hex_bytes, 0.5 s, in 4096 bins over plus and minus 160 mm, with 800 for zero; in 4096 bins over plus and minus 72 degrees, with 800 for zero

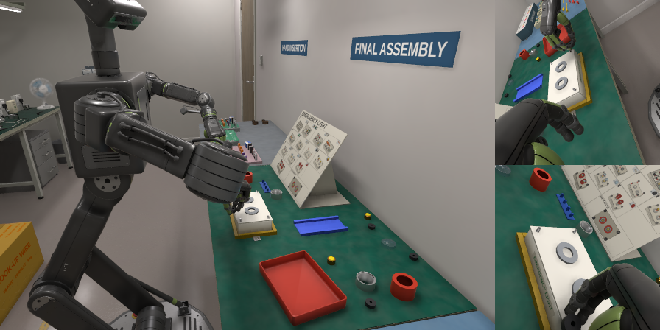R -50 475 833, 0 100 0, 62 0 78, 15, tips 15 30 124, 24 60 126, 6 59 125, -10 41 57, -22 41 52. L -151 413 1192, 0 100 0, -42 0 91, 61, tips 15 -9 125, 23 -85 126, 6 -84 125, -10 -40 66, -22 -39 60. Base. Camera 564, 0 37 93, 100 1 0

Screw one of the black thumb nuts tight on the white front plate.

BD1C6179C8047FC69FFFC80782A7F38008008008037F07F28048167F28008008007FD8068028008008005DF800800800800800800800800800800800800800800800800800800
